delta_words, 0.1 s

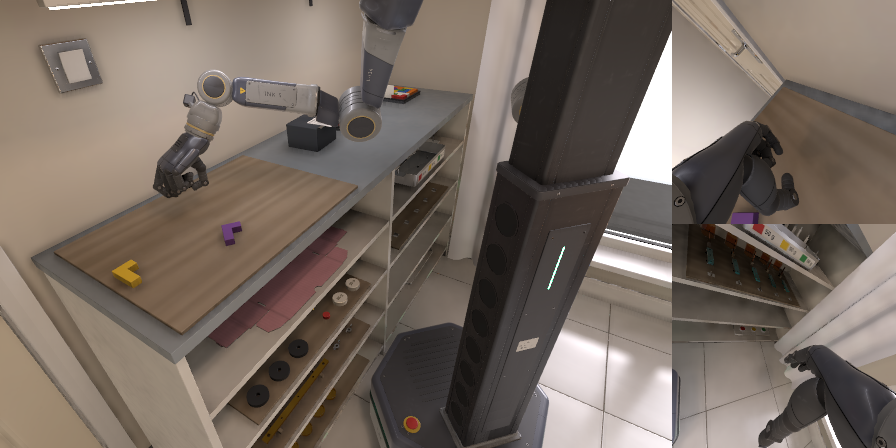R 606 702 970, 0 100 -1, -23 1 97, 96, tips 15 -12 123, 21 106 124, 4 106 125, -13 107 122, -28 104 102. L -344 397 722, 1 100 0, 77 -1 64, 17, tips 17 -24 107, 17 -69 108, 6 -43 74, -10 -40 66, -21 -39 60. Base. Camera 1327, -2 56 83, 100 4 0

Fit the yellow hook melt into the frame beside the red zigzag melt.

R right 0t500500500 L left 14 down 1 near 53 ccw 4 open 1t500500500i500500500m500500500r500499499l500500500 B500500500
